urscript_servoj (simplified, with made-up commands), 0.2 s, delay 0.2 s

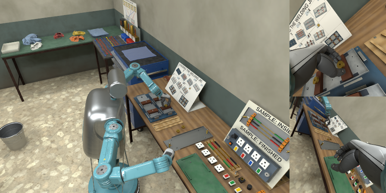R joints 101 106 -74 105 137 -73 -58, 392 -437 192, 15 21 -97, 55 79 26, 22, tips 15 29 124, 22 65 125, 4 65 125. L joints 117 51 -111 122 55 -80 99, 534 241 65, 0 -1 -100, -92 -38 0, 31, tips 15 -23 124, 24 -70 125, 6 -69 125. Torso joints 202. Base. Camera 173 -1203 1198, 10 81 -57, 99 -15 -4
right: servoj([1.7549, 1.8435, -1.2948, 1.8252, 2.3920, -1.2672, -1.0053])
right: rq_move(197)
right: set_thumb([0.015, 0.029, 0.124])
right: set_index([0.022, 0.065, 0.125])
right: set_middle([0.004, 0.065, 0.125])
left: servoj([2.0467, 0.8943, -1.9351, 2.1257, 0.9636, -1.3984, 1.7263])
left: rq_move(172)
left: set_thumb([0.015, -0.023, 0.124])
left: set_index([0.024, -0.070, 0.125])
left: set_middle([0.006, -0.069, 0.125])
set_torso([0.202])
set_base([0.000, 0.000, 0.0000])

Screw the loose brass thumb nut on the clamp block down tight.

right: servoj([1.7546, 1.8447, -1.2967, 1.8256, 2.3936, -1.2661, -1.0076])
right: rq_move(196)
right: set_index([0.022, 0.066, 0.125])
left: servoj([2.0259, 0.5898, -1.9301, 1.8311, 1.2967, -1.8038, 2.4514])
